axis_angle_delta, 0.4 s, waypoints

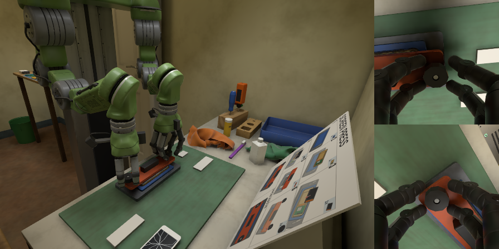R 470 -210 65, 0 0 -100, -85 52 0, 27, tips 18 -22 147, 18 22 147, -18 21 147, -18 -22 146. L 457 -39 63, 0 0 -100, 5 100 0, 27, tips 19 22 147, 18 -21 146, -18 -21 146, -18 21 146. Base. Camera 875 -461 430, -57 71 -40, 77 64 4

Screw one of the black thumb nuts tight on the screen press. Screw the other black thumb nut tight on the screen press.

right position: 0.0 -0.1 0.0; rotation: 0.00 -0.01 1.00 50.8; gripper: 2.7; thumb: 0.0 0.0 0.0; index: 0.0 0.0 0.0; middle: 0.0 0.0 0.0; ring: 0.0 0.0 0.0
left position: 0.0 -0.1 0.1; rotation: 0.00 0.00 1.00 48.9; thumb: 0.0 0.0 0.0; index: 0.0 0.0 0.0; middle: 0.0 -0.1 0.0; ring: 0.0 0.0 0.0
base: 0.0 0.0 0.0
